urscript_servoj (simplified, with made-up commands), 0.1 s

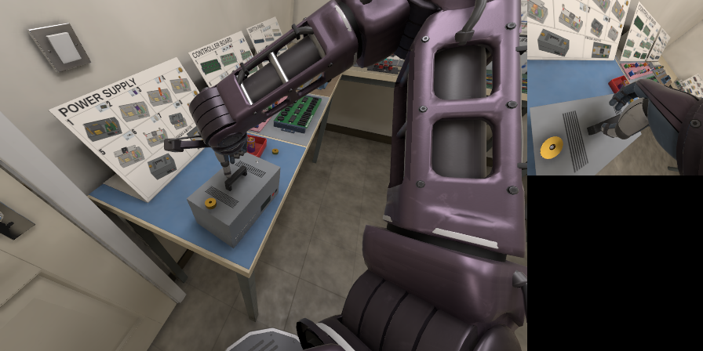R joints 142 35 -136 128 79 -68 113, 452 -147 166, -1 1 -100, 90 -44 -1, 32, tips 13 17 104, 21 62 105, 5 62 105, -9 34 54, -18 33 47. Torso joints 600. Base. Head -31 46. Camera 120 -44 483, 60 -36 -72, -51 -86 0
servoj([2.4733, 0.6052, -2.3806, 2.2420, 1.3830, -1.1854, 1.9646])
rq_move(152)
set_thumb([0.013, 0.017, 0.104])
set_index([0.021, 0.062, 0.105])
set_middle([0.005, 0.062, 0.105])
set_ring([-0.009, 0.034, 0.054])
set_little([-0.018, 0.033, 0.047])
set_torso([0.600])
set_base([0.000, 0.000, 0.0000])
set_head([-0.5375, 0.7979])

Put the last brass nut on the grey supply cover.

servoj([2.4214, 0.7613, -2.3951, 2.1358, 1.3072, -1.1836, 1.7580])
rq_move(153)
set_index([0.020, 0.062, 0.105])
set_middle([0.005, 0.061, 0.105])
set_ring([-0.009, 0.034, 0.056])
set_little([-0.018, 0.033, 0.048])
set_base([0.000, 0.000, 0.0003])
